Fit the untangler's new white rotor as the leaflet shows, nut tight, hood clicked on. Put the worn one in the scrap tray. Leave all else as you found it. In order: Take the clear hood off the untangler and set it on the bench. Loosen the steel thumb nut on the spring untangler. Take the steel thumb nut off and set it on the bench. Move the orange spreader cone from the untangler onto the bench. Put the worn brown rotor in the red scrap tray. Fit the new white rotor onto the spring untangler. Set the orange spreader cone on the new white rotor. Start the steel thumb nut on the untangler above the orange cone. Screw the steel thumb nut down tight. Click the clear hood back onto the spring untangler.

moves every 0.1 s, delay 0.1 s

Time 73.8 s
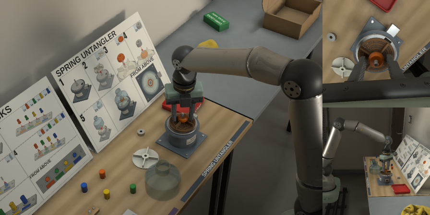C543 R519757517500600500599500511030e584671459

R500500500500500500490
R500500500500500500490
R500500500500500500490
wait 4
R500485500
R498472502
R487475509
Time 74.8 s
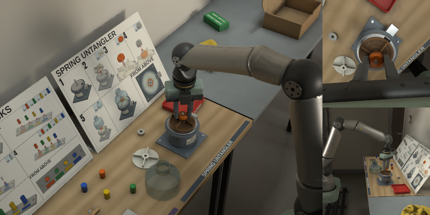C543 R519751517500600500599500511030e585670458

R475486519
R466494525
R461499529500499500500e466523529
R459505530e463528529
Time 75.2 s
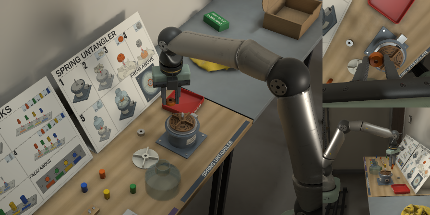C543 R505747527501600500599499512030e573678469

R462511528500499501500
R472525521
R483540513
R492548506501499500500
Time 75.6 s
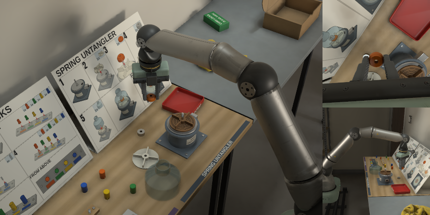C543 R493758537500600499599500513030e562689479

R498549502
R500544500
R500536500500499501500
R500525500
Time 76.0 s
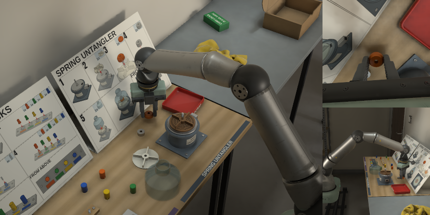C543 R492777537500600500599500514030e559693482

R500514500500500500500
R500506500
hold
hold
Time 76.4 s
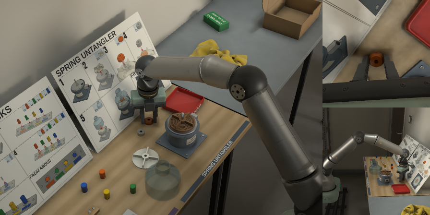C543 R492781537500600500599500514030e559694483

R500500500500500500518
hold
hold
hold
R500498500
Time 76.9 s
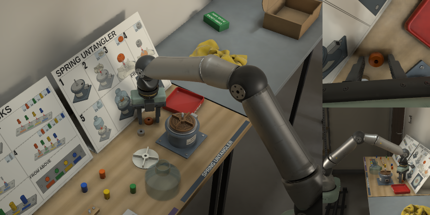C543 R492781537500600500599500514048e559694483

R500488500
R500475500500500500494
R501462500
R501452500500499500500
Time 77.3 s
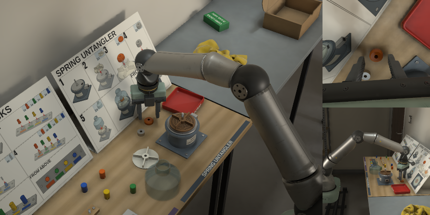C543 R492771537500600500599500514042e560691481

R503449498
R507451494
R518462486
R530474477500499500500
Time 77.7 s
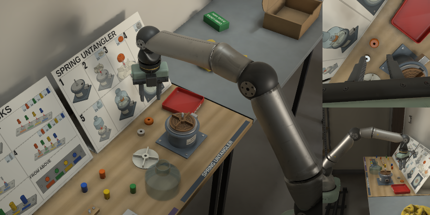C543 R496750534500600500599500515042e566685476

R538487472
R541497470
R541503470499499499500
R537508472
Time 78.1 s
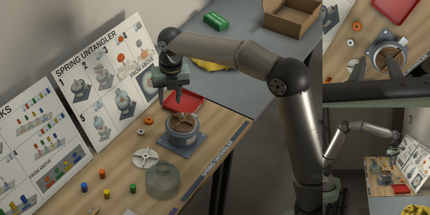C543 R514747521500600500599500517042e581673463

R522520483
R507530495
R501528501
R501518500500499500500
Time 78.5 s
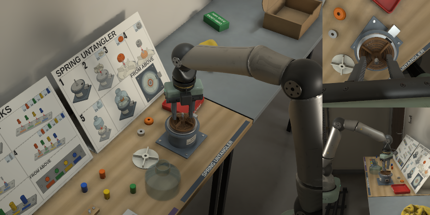C543 R519758517500600500599500517042e584671460

R500508500
hold
R500500500
R500500500500501500460
R500500500500501500460
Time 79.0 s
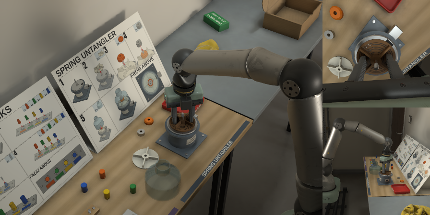C543 R519760517500600500598500518042e584671460

R500500500500500500470
hold
hold
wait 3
R500490500
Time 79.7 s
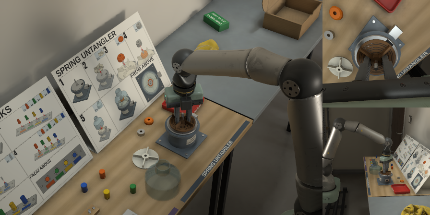C543 R519760517500600500598500517024e584671460

R500479500
R500474500
R500474503500499500500
R501479517500496500500
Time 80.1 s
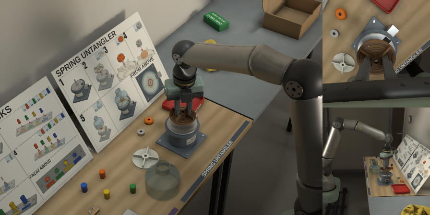C543 R519750517500600500598500518024e585670458

R502486533500493500500
R502494545500491500500
R503498552500491500500
R503501555500491500500e484519534
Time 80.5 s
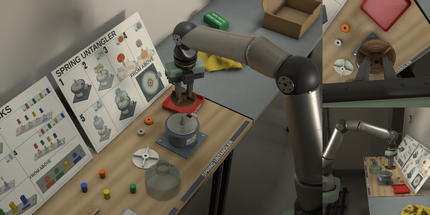C543 R521746536500600500595500530024e581675470

R502503554501491500500
R502512548501489500500
R503525541500489500500
R501540524500489500500
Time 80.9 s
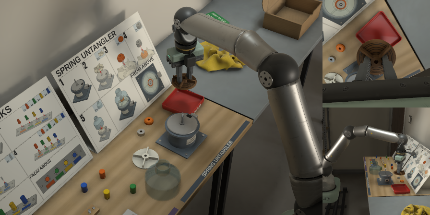C543 R522752557500600499589500545024e575686485

R500548509501490500500e506510517
R500543501501492501500e512507515
R500531500500495501500e510506512
R499516499e505503506
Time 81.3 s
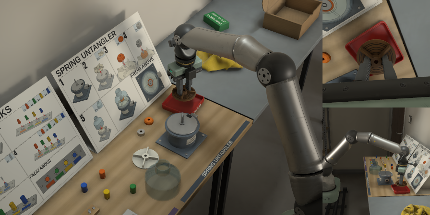C543 R522770560500600500583500555024e578690492

R500505499500499500500
hold
hold
R499510500
